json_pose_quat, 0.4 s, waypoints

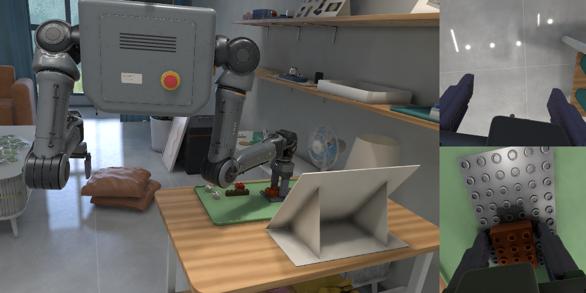R 239 -485 30, 0 1 -100, -98 -22 0, 62. L 249 303 65, 0 0 -100, 0 -100 0, 94. Base. Camera -943 -84 591, 94 -12 -31, -10 -99 8
{"right": {"position": [0.239, -0.485, 0.030], "rotation": [0.003, -0.782, 0.624, 0.003], "gripper": 0.062}, "left": {"position": [0.249, 0.303, 0.065], "rotation": [0.000, -1.000, 0.000, 0.000], "gripper": 0.094}, "base": [0.000, 0.000, 0.000]}

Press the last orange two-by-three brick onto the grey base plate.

{"right": {"position": [0.242, -0.500, 0.056], "rotation": [0.001, -0.757, 0.654, 0.000]}, "left": {"position": [0.249, 0.302, 0.065]}}
